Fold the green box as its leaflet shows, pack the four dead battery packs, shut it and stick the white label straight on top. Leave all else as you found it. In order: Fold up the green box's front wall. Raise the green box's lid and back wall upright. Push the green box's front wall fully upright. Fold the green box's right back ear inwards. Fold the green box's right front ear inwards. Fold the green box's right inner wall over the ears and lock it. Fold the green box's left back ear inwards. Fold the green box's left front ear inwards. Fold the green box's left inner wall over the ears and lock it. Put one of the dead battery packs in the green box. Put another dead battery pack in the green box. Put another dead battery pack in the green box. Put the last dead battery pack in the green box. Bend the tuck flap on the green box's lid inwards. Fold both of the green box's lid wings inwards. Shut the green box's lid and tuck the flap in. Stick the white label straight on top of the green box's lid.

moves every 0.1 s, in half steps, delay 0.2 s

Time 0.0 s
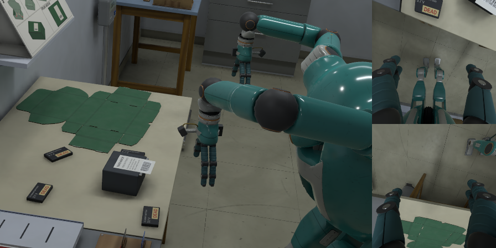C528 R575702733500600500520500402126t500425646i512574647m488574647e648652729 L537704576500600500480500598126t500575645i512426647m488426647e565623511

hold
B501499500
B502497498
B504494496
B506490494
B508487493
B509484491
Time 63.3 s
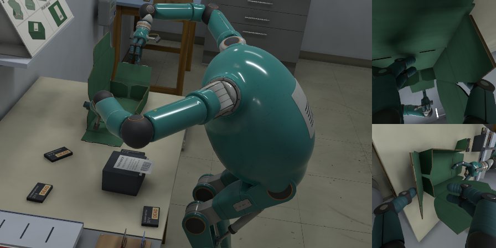C528 R471710772490571431490430429056t500459645i512532635m488532635e547671839 L448734700488560579404474505072t500545645i512456647m488456647e488688588

R503562540t500493499i500498498m500498498
R499566511t500500494i500496499m500496499
R494562489t500514489i500497499m500497499 Lt500499501
R495538486t500515492i500493498m500493498
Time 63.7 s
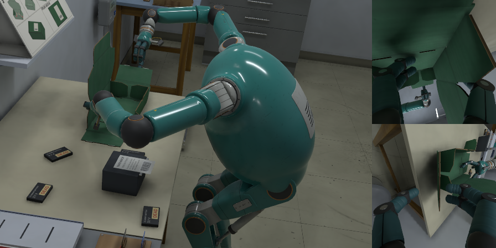C528 R473720786489569428491428432053t500458643i512529631m488529631e553672841 L448734700488560579404474505072t500545645i512456647m488456647e488688588

R498514494t500506494i500499501m500499501 Li500490501
Rt500500496m500500501 Lt500499500
Rt500501498
Rt500502499i500502502
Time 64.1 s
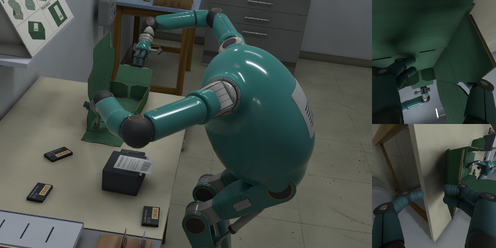C528 R473728786488569428491427432033t500472632i512523629m488523629e552675841 L448734700488560579404473505072t500545646i512456647m488456647e488688588

R498506497
R500508507m500502502
R504512515
R503522513502500499500i500501501m500501501
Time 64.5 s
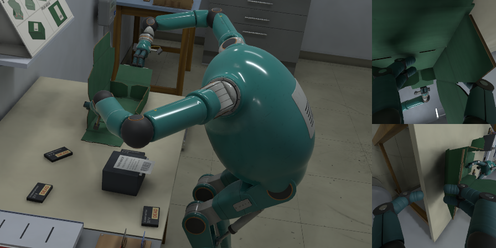C528 R473728786489568428491427432034t500473630i512524630m488525630e552675841 L448734700488560579404473505072t500545646i512456647m488456647e488688588

R499530506497500500500m500499500
R494524482i500499500m500499499e492506499
R491512462497500500500e485504497
R491498452i500499499e485502497
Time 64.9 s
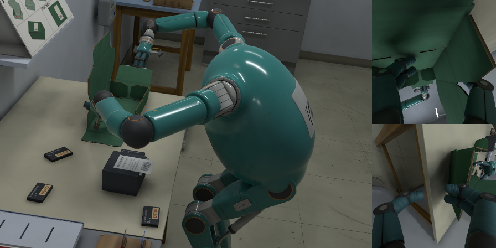C528 R474733787489568427490426433035t500474630i512526631m488526631e552677841 L448734700488560579404473505072t500545646i512456647m488456647e488688588

R493492452e488502497 Li500491501
R494492469498500501500e490500497 Li500491500
Lt500499499
hold
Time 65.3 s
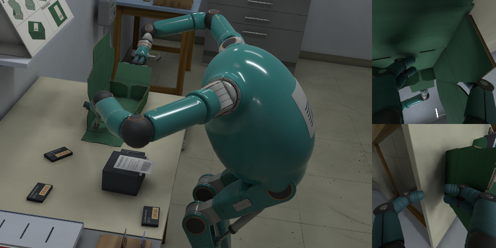C528 R472732778489567427491426433034t500474630i512525631m488525631e549677840 L448734700488560579404473505072t500545646i512455647m488456647e488688588

hold
R499496488 Li500492501
R499492476
R500488464
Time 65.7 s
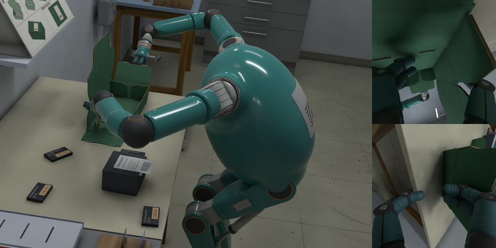C528 R472732777489567426491425434034t500474630i512525630m488525631e549677840 L448734700488560579404473505072t500545645i512455646m488456647e488688588

R501488459 Lt500500501i500492502
R502490453 L499524496498500507500
R502490450 L500524497497500510500
R500492447
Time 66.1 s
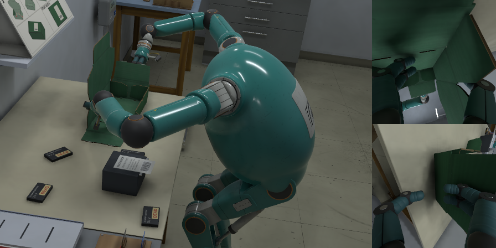C528 R473729769489567426491425434034t500474630i512525630m488525630e548677840 L448734700488560579404473505073t500545645i512456646m488456647e488688588

R500494447
R501498452502500499500
R502504460504500499500m500501500e477494493
R506508468510500497500 Lt500498500
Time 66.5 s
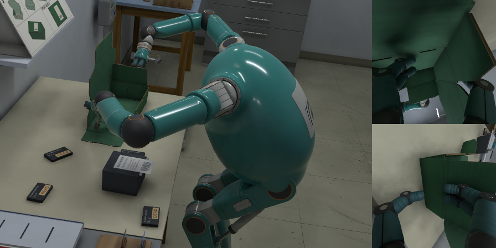C528 R473727756489567427491426434034t500474630i512524630m488524630e543678839 L449734700487559579404471505073t500546646i512456646m488456647e488688587

R508508474519500495500i500503502
R505504474535498493500m500504503
R500502474551498491500i500506504m500505504 Li500491502
R497502477557500492500i500507505m500506505
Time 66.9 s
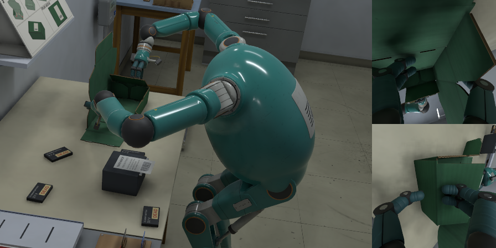C528 R475727752491577437489437423031t500474630i512521627m488522628e537674836 L449734700487560579404471506073t500546646i512456646m488456647e488687587

R495504484555502493500m500505504
R495510491545502493500i500504503m500504503
R496518498533502497500e453482463 Li500490502
R498526501527502512500m500501501
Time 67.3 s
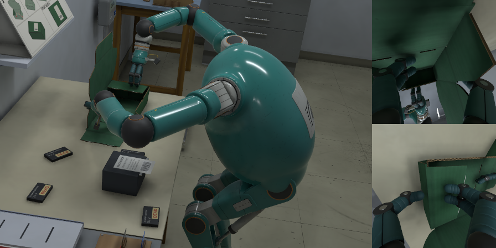C528 R475727749495594468487467406036t500474630i512527631m488526632e524670829 L449734700487560579404471506072t500545646i512456646m488456647e488688587

R498530501525502526500i500501501
R498532501524502532500i500499501m500498498 Li500490501
R498532501524504534500i500498500m500497498 Lt500498499
R498530504521506534500i500497500
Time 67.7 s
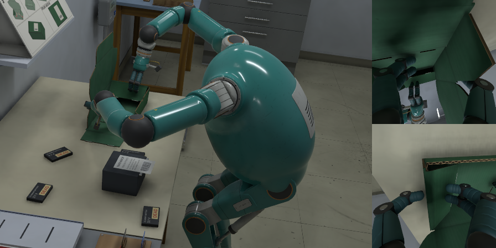C528 R474732749483598487488485402038t500474630i512529632m488528633e518668824 L449734700487560579404471506072t500545646i512457647m488456647e488687587

R498526504520506533500t500503500i500498499m500495499
R500516503518504529500t500504500m500494500 Lt500499500
R500504503512504526500i500498499
R499498508507502515500m500495500
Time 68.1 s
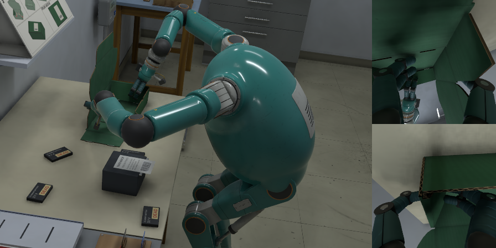C528 R474737749458591503487497401034t500475630i512528632m488524631e514669821 L449734700487560579404471506071t500544645i512456647m488456647e488687587

R499496511t500502500i500499499m500500499
R499498511
R499500511t500502500i500499499 Lt500500501
R499500508t500503500
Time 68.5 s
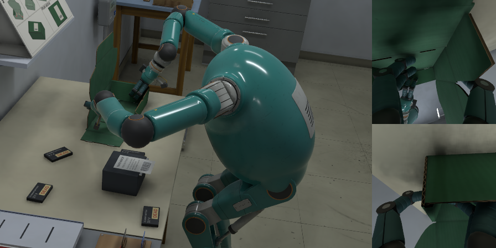C528 R474736751450586507486500401031t500478630i512529631m488523632e513670820 L449734700487560579404471506071t500544645i512456647m488456647e488687587

R498500507i500499499 Li500489500
Rm500499499
R498502504
Rt500501500
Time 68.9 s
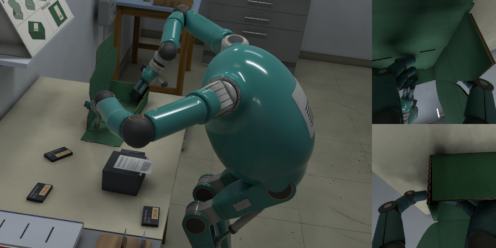C528 R474736752450586507486500401029t500481630i512529631m488524631e514670821 L449734700487560579404471506072t500545646i512456647m488456647e488687587

Rt500496499 Lt500500499i500490501
Rt500500498i500496498m500495498
Rt500506496i500491497m500491497
Rt500512493i500487495m500487494
Rt500511494i500488495m500487494
Ri500491496m500491495
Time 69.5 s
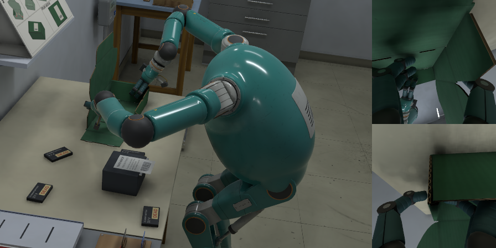C528 R474736752450586507486500401027t500481628i512528630m488523631e514670821 L448734700486559579404471505072t500545645i512456646m488456647e488687587

Rt500498501i500495499m500496498
Rt500490503i500500501m500503500 Li500490502
Rt500486504i500503501m500506501
Rt500487504i500503502m500507502
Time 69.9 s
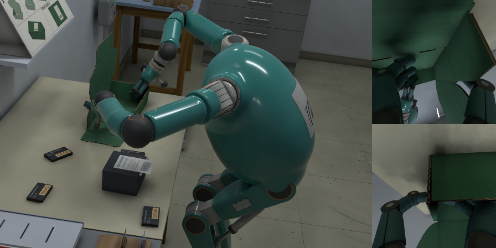C528 R474736752450586507486499401018t500486625i512524629m488520629e514670821 L449734700486559579404471505072t500545645i512456646m488456647e488687587

Rm500505501 Lt500499501
Rt500497501i500501501
hold
Ri500499500
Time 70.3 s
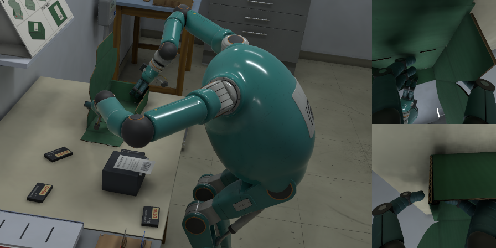C528 R474736752450586507486500401036t500473629i512528631m488526631e514670821 L449734700487560579404471506072t500545645i512456646m488456647e488687587

Lt500499500
Rt500506500i500499500m500495500
R498500501t500505500
Rm500495500
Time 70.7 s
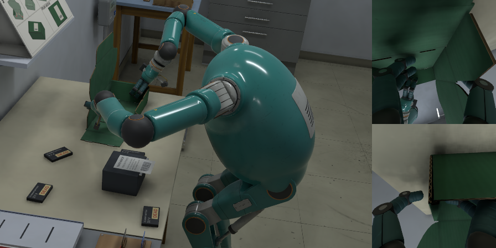C528 R474736752450586507486500401038t500472630i512528631m488527631e514670821 L449734700486559579404471505072t500545646i512456647m488456647e488687587

Rt500502500m500499500
Rm500500499
Rt500501500 Lt500499499
Rt500502500
Rt500502500 Li500489501
Rt500502500
Rt500502500
hold
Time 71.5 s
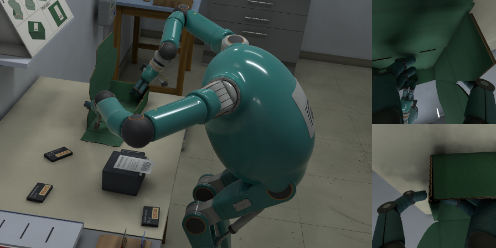C528 R474736752450586507486500401030t500480630i512529631m488524630e514670821 L449734700487560579404471506072t500545645i512456647m488456647e488687587

hold
Rt500501500
Rt500499499i500497499m500498500 Lt500500501
Rt500504496i500493497m500494498
Rt500509494i500488495m500490496
Rt500511493i500486494m500488495
Rt500508496i500490496 Li500489500
R498502504t500506498i500489496m500490496
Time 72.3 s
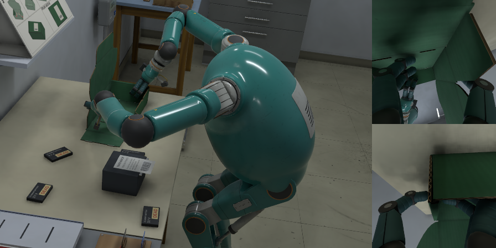C528 R474736752450586507486500401022t500484627i512525630m488521629e514670821 L449734700487559579404471505072t500545646i512456647m488456647e488687587

Rt500507498
Ri500488496m500489496
Rt500508497i500487495m500488495 L498526497498500504500
R498504504 Lt500499499
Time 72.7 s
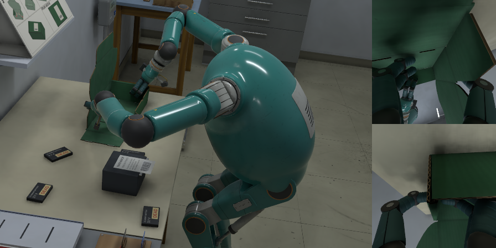C528 R474736752450586507486499401017t500488626i512523630m488520629e514670821 L448734700486559579404471505072t500545646i512456646m488456647e488687587

Rm500487495 Li500489501
R498506504t500509496i500487495
hold
Li500490502
